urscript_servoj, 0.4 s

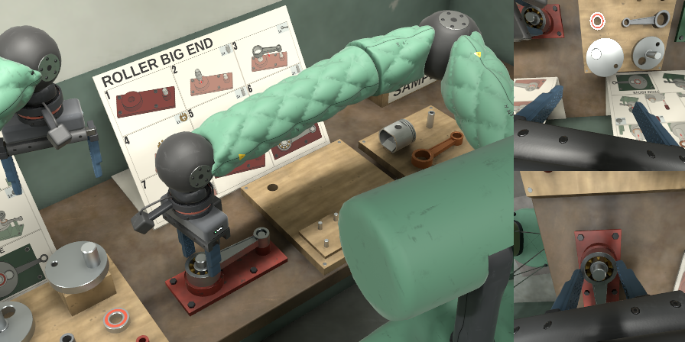R joints 103 9 -87 116 -80 87 -9, 536 246 918, 0 0 -100, 89 45 0, 53. L joints 145 66 -119 120 113 -101 51, 629 432 1082, 2 5 -100, -2 100 5, 110. Torso joints 480. Camera -211 351 1743, 73 -21 -65, -31 -95 -5
servoj([1.7940, 0.1599, -1.5210, 2.0285, -1.3932, 1.5207, -0.1627]) # right
rq_move(132) # right
servoj([2.5329, 1.1489, -2.0745, 2.0885, 1.9680, -1.7615, 0.8841]) # left
rq_move(0) # left
set_torso([0.480])

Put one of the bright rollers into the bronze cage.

servoj([1.8193, 0.1935, -1.4888, 2.0456, -1.3533, 1.5447, -0.1489]) # right
rq_move(209) # right
servoj([2.5344, 1.1493, -2.0744, 2.0905, 1.9701, -1.7650, 0.8845]) # left
